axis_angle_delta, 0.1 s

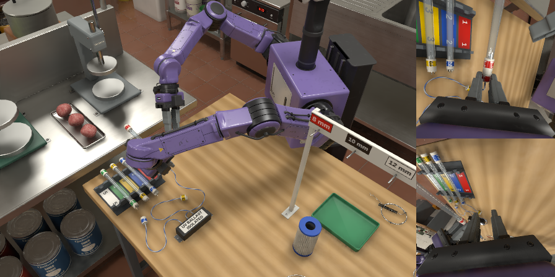R 540 57 137, 6 57 -82, -77 -50 -40, 27. L 576 216 117, -30 -44 -85, -78 -40 49, 18. Base. Camera 569 993 1015, -12 -69 -71, -98 18 -2

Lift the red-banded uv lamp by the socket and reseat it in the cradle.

right position: 0.0 0.0 0.0
left position: -0.1 -0.2 0.4; rotation: -0.71 0.69 -0.14 3.7; gripper: 0.0
base: 0.0 0.0 0.0
